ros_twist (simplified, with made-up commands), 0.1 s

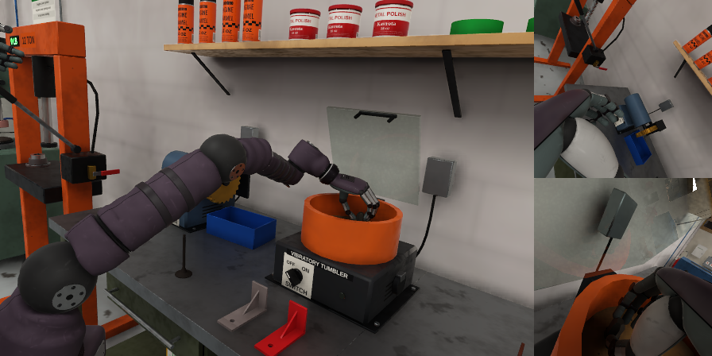R 512 -852 195, 8 -36 -93, -35 -88 31, 22, tips 15 23 140, 21 60 141, 4 61 140, -12 60 136, -27 63 121. L 374 25 603, 27 -92 -29, -87 -36 34, 114, tips 15 24 137, 21 -109 141, 4 -109 141, -13 -110 136, -28 -111 118. Camera -522 -483 547, 97 -8 -24, -6 -100 7

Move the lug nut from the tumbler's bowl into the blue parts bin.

right_twist: {linear: {x: 0.001, y: 0.005, z: -0.003}, angular: {x: 0.00, y: 0.00, z: 0.00}}
right_gripper: {position: 0.017}
right_thumb: {thumb_x: 0.000, thumb_y: -0.016, thumb_z: 0.001}
right_index: {index_x: 0.001, index_y: 0.012, index_z: -0.003}
right_middle: {middle_x: 0.000, middle_y: -0.014, middle_z: 0.005}
right_ring: {ring_x: 0.000, ring_y: -0.018, ring_z: 0.000}
right_little: {little_x: 0.000, little_y: -0.018, little_z: 0.000}
left_twist: {linear: {x: 0.000, y: 0.000, z: 0.000}, angular: {x: 0.00, y: 0.00, z: 0.00}}
left_gripper: {position: 0.114}
left_thumb: {thumb_x: 0.000, thumb_y: 0.000, thumb_z: 0.000}
left_index: {index_x: 0.000, index_y: 0.000, index_z: 0.000}
left_middle: {middle_x: 0.000, middle_y: 0.000, middle_z: 0.000}
left_ring: {ring_x: 0.000, ring_y: 0.000, ring_z: 0.000}
left_little: {little_x: 0.000, little_y: 0.000, little_z: 0.000}
